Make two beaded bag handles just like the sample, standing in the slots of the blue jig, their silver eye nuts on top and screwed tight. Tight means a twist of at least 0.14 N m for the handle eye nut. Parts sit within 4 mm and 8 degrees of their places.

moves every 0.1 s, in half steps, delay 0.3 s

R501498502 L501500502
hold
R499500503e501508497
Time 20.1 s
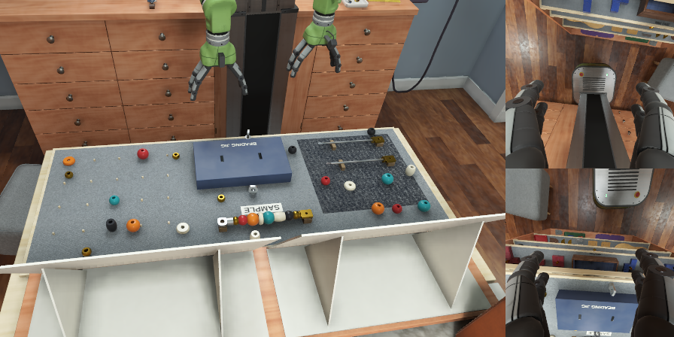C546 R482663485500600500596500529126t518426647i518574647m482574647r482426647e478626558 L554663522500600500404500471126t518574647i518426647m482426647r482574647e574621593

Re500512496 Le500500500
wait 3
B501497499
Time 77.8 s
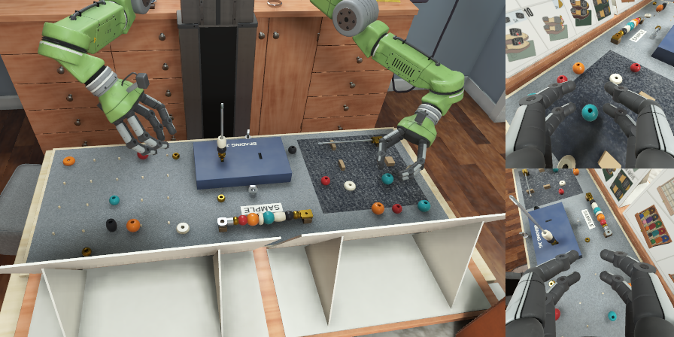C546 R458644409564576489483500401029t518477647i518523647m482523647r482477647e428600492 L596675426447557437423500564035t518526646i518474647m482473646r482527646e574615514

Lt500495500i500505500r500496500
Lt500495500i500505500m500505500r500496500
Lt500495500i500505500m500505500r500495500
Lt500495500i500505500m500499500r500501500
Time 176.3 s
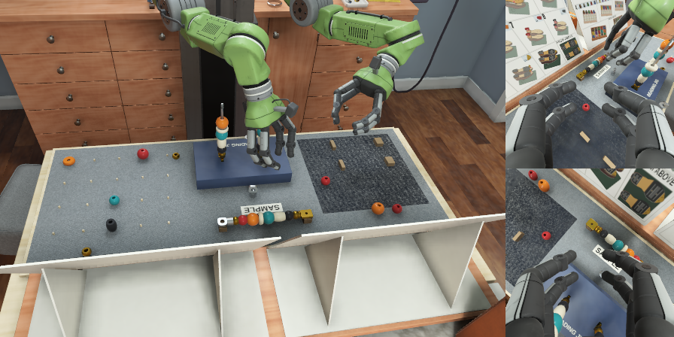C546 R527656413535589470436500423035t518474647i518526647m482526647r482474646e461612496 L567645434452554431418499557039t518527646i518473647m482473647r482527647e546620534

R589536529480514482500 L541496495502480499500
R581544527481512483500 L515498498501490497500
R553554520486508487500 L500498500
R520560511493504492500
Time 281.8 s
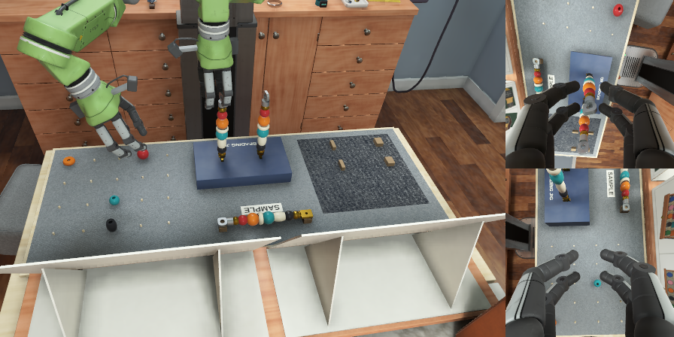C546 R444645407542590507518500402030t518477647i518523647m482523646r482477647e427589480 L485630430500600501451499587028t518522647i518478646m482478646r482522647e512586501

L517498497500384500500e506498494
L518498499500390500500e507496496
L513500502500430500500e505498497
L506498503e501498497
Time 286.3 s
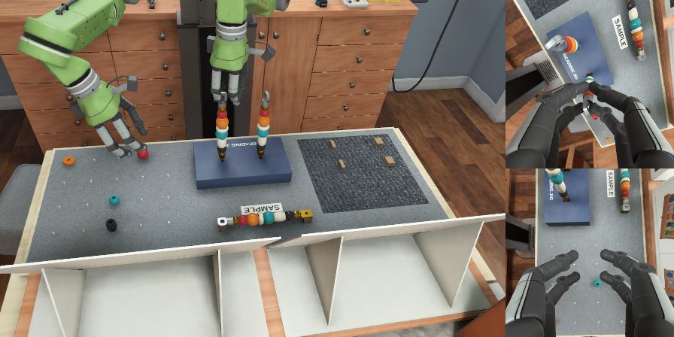C546 R444645407542591507518500402030t518477647i518523647m482523646r482477647e427589480 L493630430500600500454500411000t518505646i518492646m482487647r482507647e514596499

L495498499500570500500
L498498501500526500500
hold
L502498503
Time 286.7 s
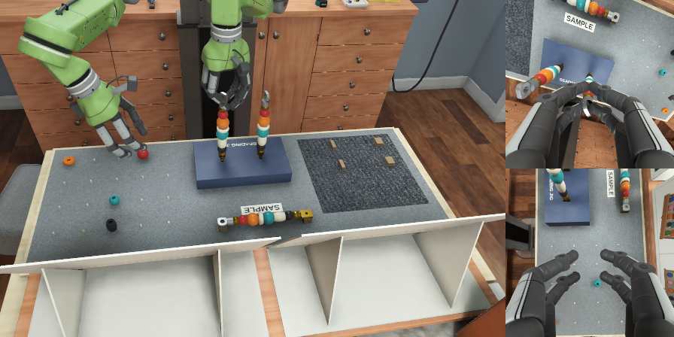C546 R444645407542590507518500402030t518477647i518523647m482523646r482477647e427589480 L491630428500600500407500464000t518505646i518492646m482487647r482507647e513596497

hold
hold
L503498505
hold
hold
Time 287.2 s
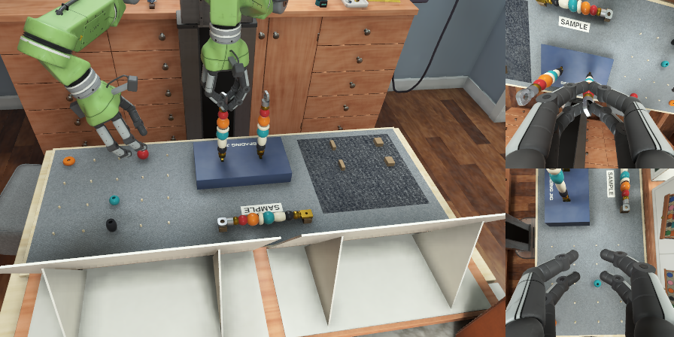C546 R444645407542590507518500402030t518477647i518523647m482523646r482477647e427589480 L490630428500600500406500465000t518505646i518492646m482487647r482507647e513596497

Lt500497499
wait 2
Lt500499500i500502499m500505498r500495498
Lt500507500i500495500m500499499r500503499
Lt500515501i500488501m500493500r500512500
Lt500517501i500486501m500491500r500514500
Lt500511500r500513500
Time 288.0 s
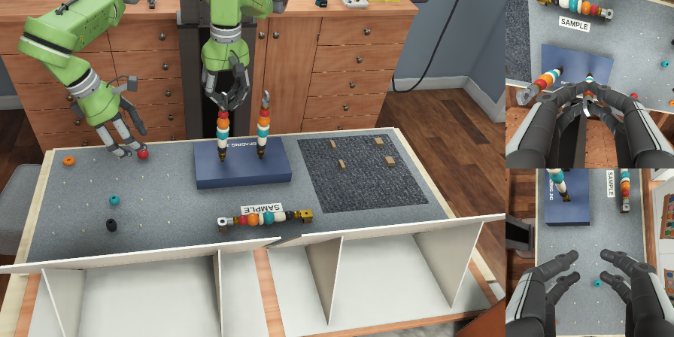C546 R444645407542590507518500402030t518477647i518523647m482523646r482477647e427589480 L491630428500600500406500465000t518506646i518491646m482487647r482508647e513596497

Li500495500m500496500r500507500
hold
hold
hold
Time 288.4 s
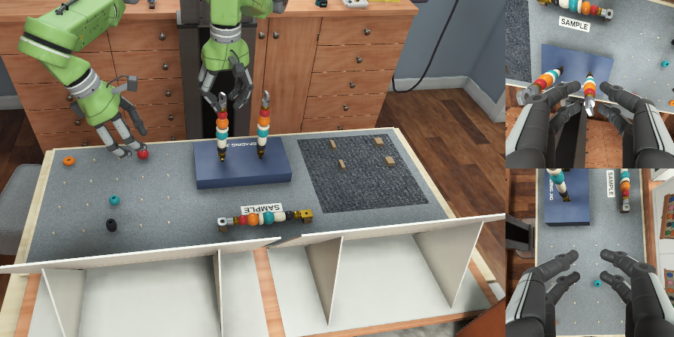C546 R444645407542590507518500402030t518477647i518523647m482523646r482477647e427589480 L491630428500600500406500465028t518522646i518478647m482478647r482522647e513596497

hold
L506498506500474500500
L512498509500428500500
L514498513500396500500
L515500517499386503500
L511498519498384501500
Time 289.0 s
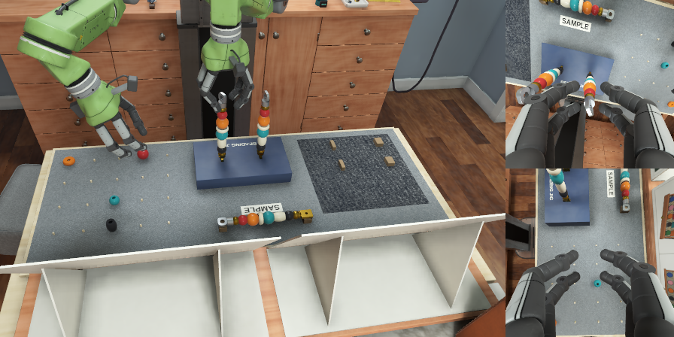C546 R444645407542590507518500402030t518477647i518523647m482523647r482477647e427589480 L491630429500600500412500452028t518522646i518478647m482478647r482522647e514595498

L508498521500384500500
L502498520501384502500
L499500519501384502500
L497500518502384499500e500490512
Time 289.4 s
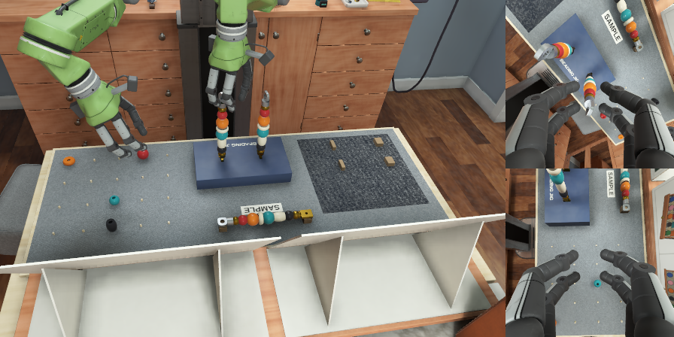C546 R444645407542590507518500402030t518477647i518523647m482523646r482477647e427589480 L493630432500600499477499403028t518522646i518478647m482478647r482522647e516591503

L492500518502384499500e497502506
L488498516501384502500e496504505
L486498513501384502500e497500502
L486498508500384500500e495498499
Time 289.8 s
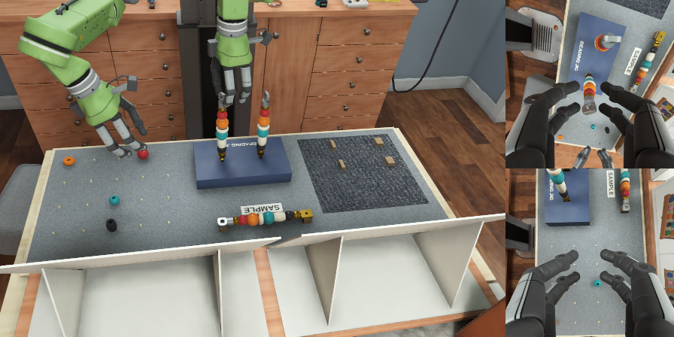C546 R444645407542590507518500402030t518477647i518523647m482523646r482477647e427589480 L493630435500600499559499419029t518522646i518478647m482478647r482522647e516588507

L484498505500384500500e493498495
L485498502501384502500e493498492
L486500499501382502500e492498491
L487500494500382500500e492494486
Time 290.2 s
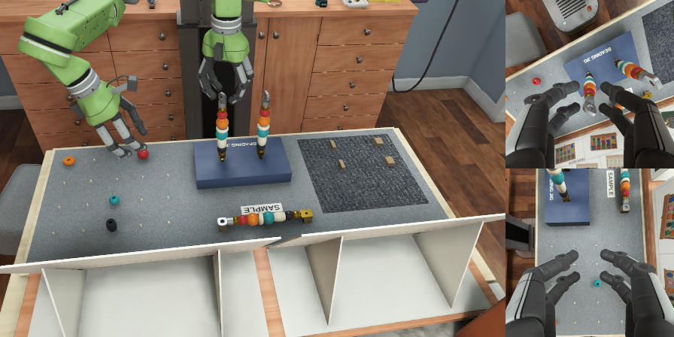C546 R444645407542590507518500402030t518477647i518523647m482523646r482477647e427589480 L489630437500600499600500492029t518522646i518478647m482478647r482522647e514588507

L488500491500382500500e492494486
L491496489498384501500e493494483
L496498489498384501500e495498484
L499498487498384501500e497496483
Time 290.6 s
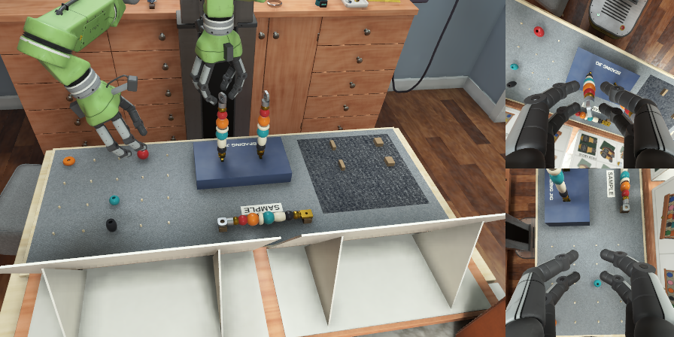C546 R444645407542590507518500402030t518477647i518523647m482523646r482477647e427589480 L486630436501600500571500571029t518522646i518478647m482478647r482522647e513587505

L503498485498384501500e497496483
L505498485498384501500e500498484
L509498488498384501500e502498487
L513498490498384501500e505498488
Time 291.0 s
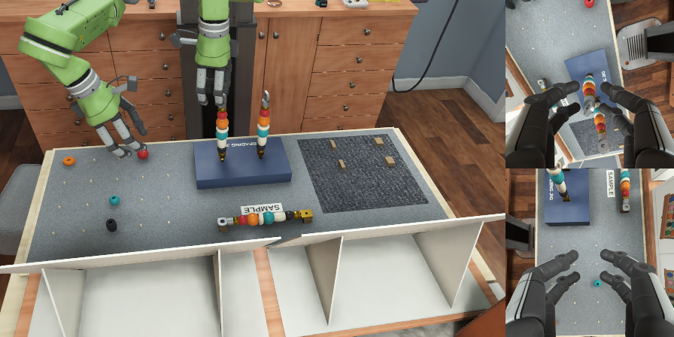C546 R444645407542590507518500402030t518477647i518523647m482523646r482477647e427589480 L485630432500600500492500600029t518522646i518478647m482478647r482522647e512586502

L517498493498382501500e506500490
L519498496500384500500e507498492
L518498499500384500500e506498494
L514498501498410501500
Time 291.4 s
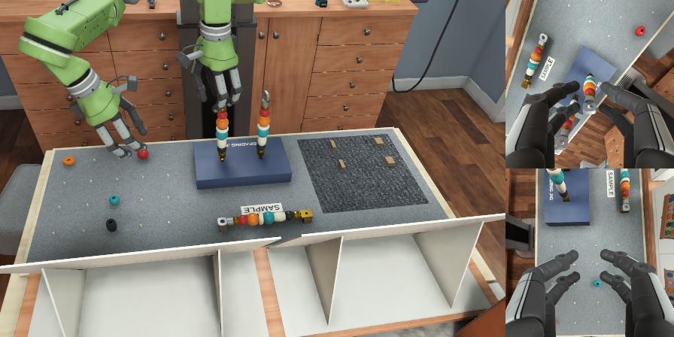C546 R444645407542590507518500402030t518477647i518523647m482523646r482477647e427589480 L486630429500600500419500559029t518522646i518478647m482478647r482522647e512585500

L508500502498454501500
L505498504500488500500
L502498503
hold
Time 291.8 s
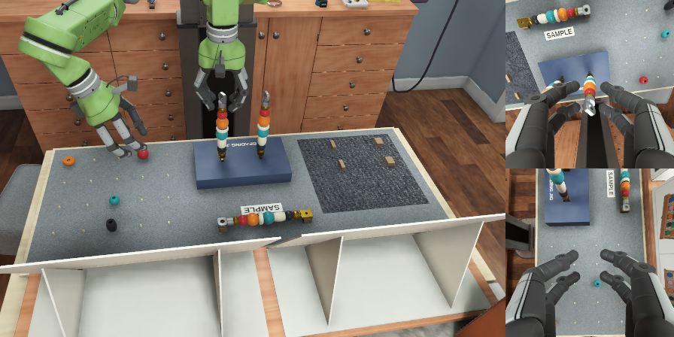C546 R444645407542590507518500402030t518477647i518523647m482523646r482477647e427589480 L490630428500600499400500491029t518522646i518478647m482478647r482522647e514585500

Lt500496500i500505500m500505500r500495500
hold
Lt500496501i500505500m500505500r500495500
Lt500496501i500505500m500506500r500494500
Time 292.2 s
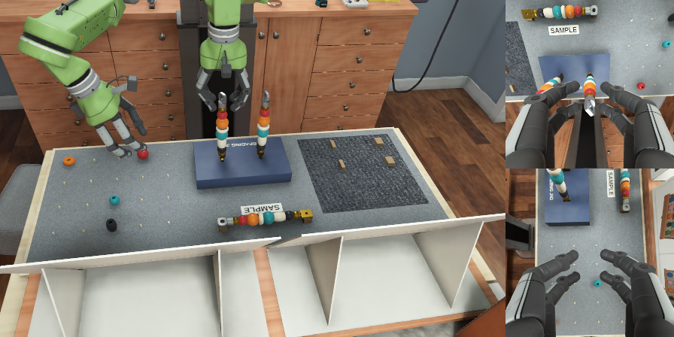C546 R444645407542590507518500402030t518477647i518523647m482523646r482477647e427589480 L490630428500600500401500489027t518521646i518478647m482479647r482522647e514584500

Lt500495500i500505500m500505500r500495500
L501500502t500494500i500505500m500506500r500494500
Lt500494500i500506500m500506500r500494500
Lt500495500i500506500m500506500r500494500
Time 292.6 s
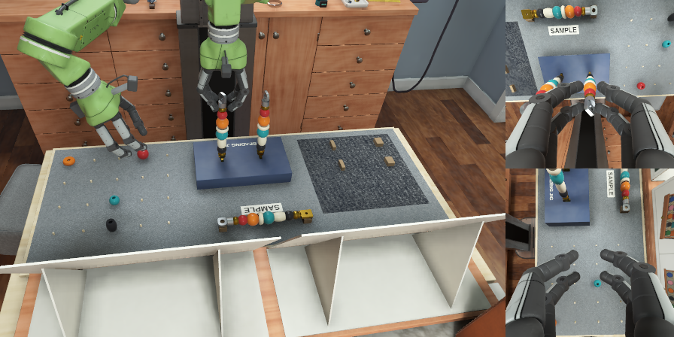C546 R444645407542590507518500402030t518477647i518523647m482523646r482477647e427589480 L490630428500600500401500489015t518516647i518485647m482486647r482515647e514584500

L502498503t500494500i500506500m500500499r500500499
Lt500494500i500506500m500500499r500500499
L498498504501526502500t500498499i500503499m500506498r500494498
L491498505500572500500t500497497i500507496m500512496r500488496
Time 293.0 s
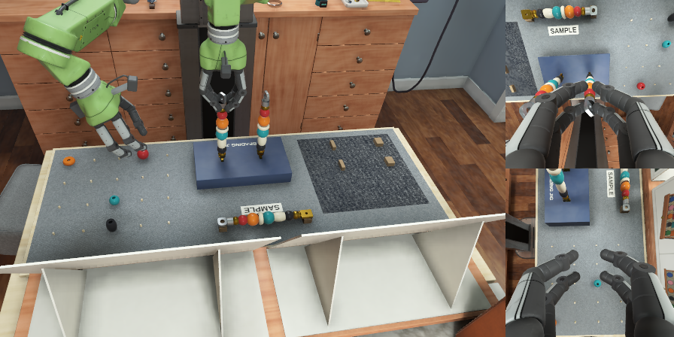C546 R444645407542590507518500402030t518477647i518523647m482523646r482477647e427589480 L489630428500600500401500489001t518509647i518491647m482488648r482512648e513584500

L485498506500604500500i500505497m500510497r500489497
R502498503 L485498511500614500500t500498499i500503498m500507498r500492498
L487498514500618500500
L490498515500618500500
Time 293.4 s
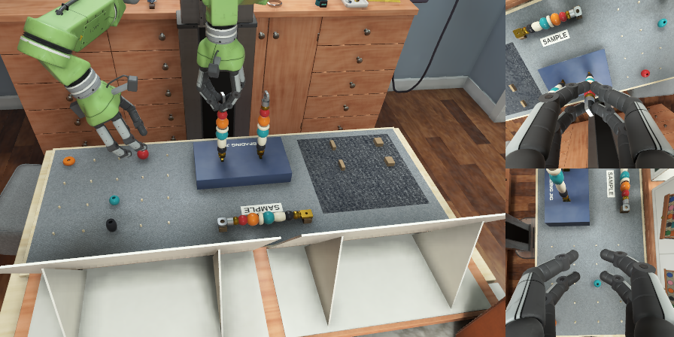C546 R444645407542590507518500402030t518477647i518523647m482523646r482477647e427589480 L487630428500600500406500533000t518507646i518494646m482490647r482510647e512586500

L494500517500616500500m500507497e498510504
L498500520500618500500e501504509
Re500502496 L500500521501616502500e503500512
L503500521501616502500e503502510
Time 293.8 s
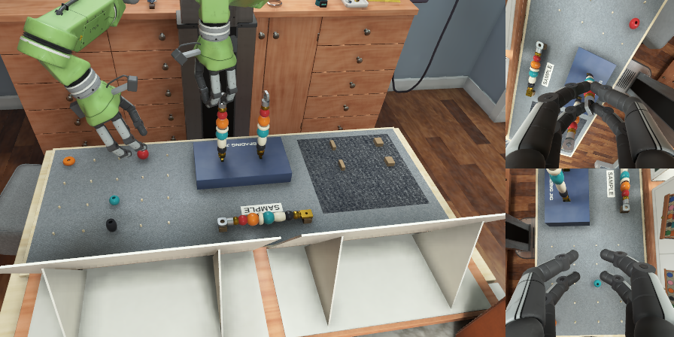C546 R444645407542590507518500402030t518477647i518523647m482523646r482477647e427589480 L485630431500600500464500593000t518507646i518494646m482490647r482510647e511589501

Re500504496 L507500519500616500500e504502511
L510498517500618500500e506502510
Re500502496 L515500514500618500500e508500509
L519500512500618500500r500493497e507504505
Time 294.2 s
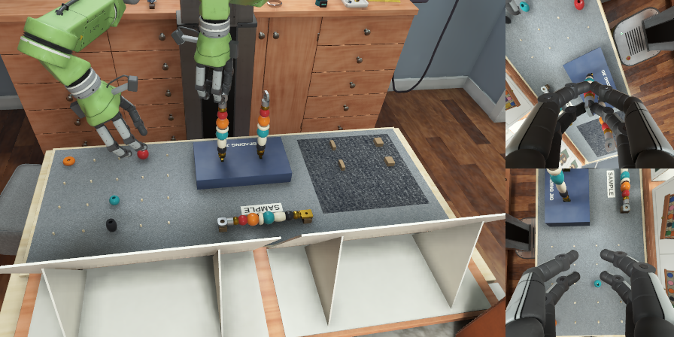C546 R444645407542590507518500402030t518477647i518523647m482523646r482477647e427589480 L485631435500600500547500588000t518507646i518494646m482490647r482510648e512590504

L519498510500616500500e506506503
L519500505500616500500e506506499
Re500494496 L517500502500616500500e505502497
L518500499499616498500e503502494
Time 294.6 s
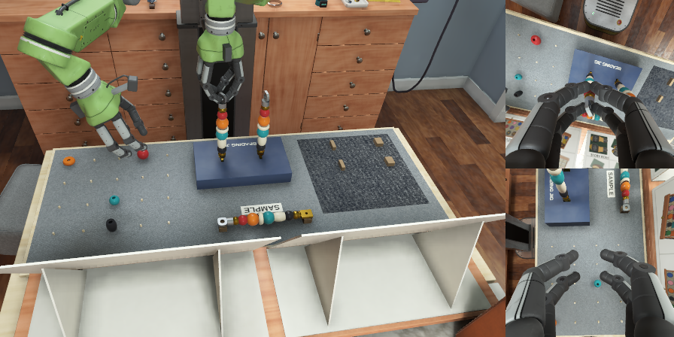C546 R444645407542590507518500402030t518477647i518523647m482523646r482477647e427590480 L488631437499600500598501521000t518507646i518494646m482490647r482510647e514591506

L519500496499618498500e504498491
L517498493500618500500e503498489
L512498489500616500500r500494497e501494486
L508500486498616501500e501494486
